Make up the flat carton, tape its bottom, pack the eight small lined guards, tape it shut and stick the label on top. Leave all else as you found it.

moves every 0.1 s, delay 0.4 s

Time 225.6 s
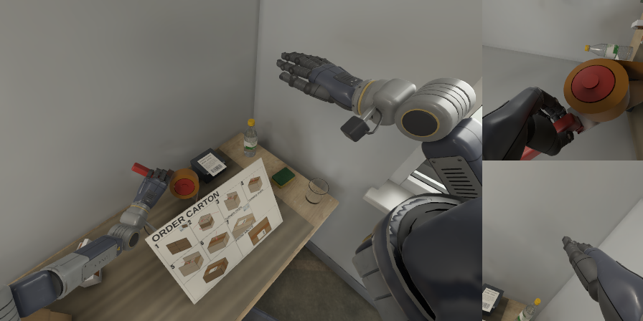C550 R532572347467582547453443567028t555604574i527641600m504653602r483645598l460623585e613589267 L424665360480547586438562452015t516470624i521439625m504440622r487440619l473441609e396607248 E480550

Ri500499500 L488508493493490492500m503517491
Ri500503496 L489508493493490492500
L490509492492490491500
L492510492492491491500m498515493l500501499
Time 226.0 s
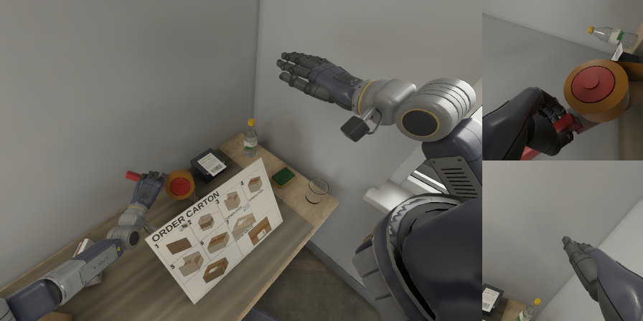C550 R532572347467582547453443567028t555604574i526641600m504653602r483645598l460623585e613589267 L419670358475560576455563437015t515470624i521439625m502440622r487440619l473441609e396610244 E480550

L492510491492491492500
Ri500499500 L492510490493491492500
L493510490493491492500m500516492
Ri501503496 L493509490493490492500
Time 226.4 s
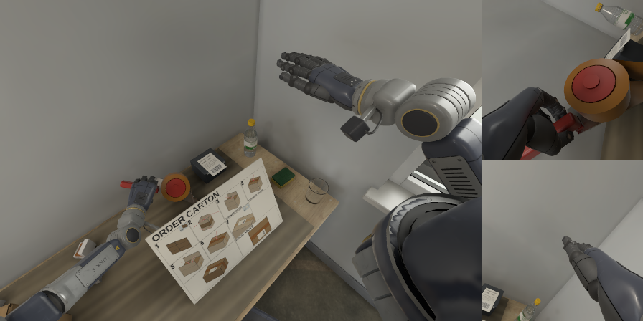C550 R532572347467582547453443567028t555604574i526641601m504653602r483645598l460623585e613589267 L414675355473571565473559424015t516470625i521439625m508440622r487440619l474441609e398615238 E480550

L495509489493490492500
L495510488492491492500
L496510488492491491500
L496510488492490491500
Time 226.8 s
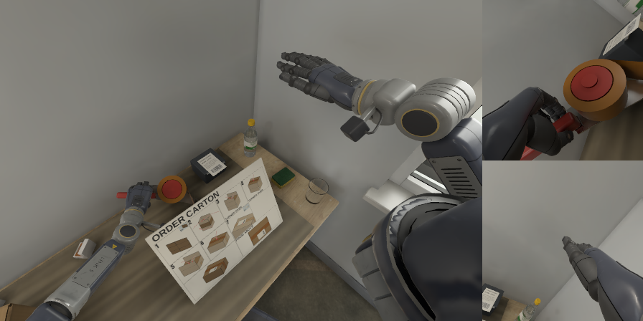C550 R532572347467582547453443567026t555604574i526638604m504653602r483645598l460623585e613589267 L410680351474582552492552415015t516469624i521438625m505439622r487440619l473441608e403620233 E480550

Ri500503496 L498510487492491492500
L499510487492491492500
L499509487493491492500
L499508487493491492500
